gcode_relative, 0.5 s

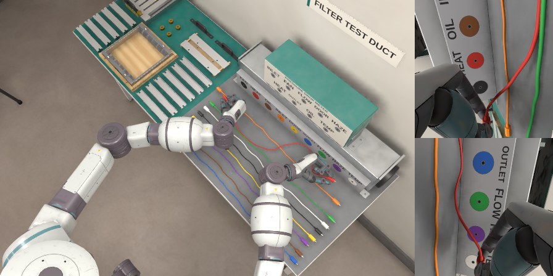R 1055 -254 79, 33 -82 -47, 94 34 6, 2, tips 21 41 153, 25 71 155, 9 56 78. L 1011 288 65, 19 88 -43, -98 20 -1, 0, tips 20 -44 153, 24 -73 155, 8 -56 79. Base. Camera 546 -370 1479, 18 37 -91, 75 -65 -12

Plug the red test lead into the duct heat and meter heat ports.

T1 G91 G1 X-8.0 Y100.0 Z36.5 A-0.6 B0.9 C18.0 S0.0
T1 M100 (thumb) 0.9 10.6 -3.8
T1 M100 (index) 0.6 -8.9 -4.3
T2 G91 G1 X3.4 Y-20.4 Z0.9 A3.4 B5.0 C-19.1 S0.0
T2 M100 (thumb) 1.2 -9.8 -4.1
T2 M100 (index) 2.0 9.8 -4.6
